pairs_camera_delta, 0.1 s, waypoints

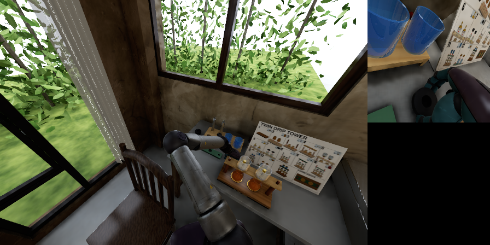R 335 264 877, 0 78 62, 100 -6 8, 50, tips 15 14 124, 24 79 125, 6 79 125, -10 40 63, -21 39 57. Base. Camera 1529, 0 -79 -62

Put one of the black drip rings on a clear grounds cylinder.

position x=-1 y=-47 z=-38 rotation rx=+0.0 ry=-0.4 rz=-0.3 grip=-15 thumb thumb_x=+1 thumb_y=+18 thumb_z=-3 index index_x=-1 index_y=-10 index_z=-1 middle middle_x=+0 middle_y=-10 middle_z=-2 ring ring_x=+0 ring_y=+0 ring_z=-5 little little_x=+1 little_y=+1 little_z=-4 | base forward=+0 left=+0 turn_left=+0.0
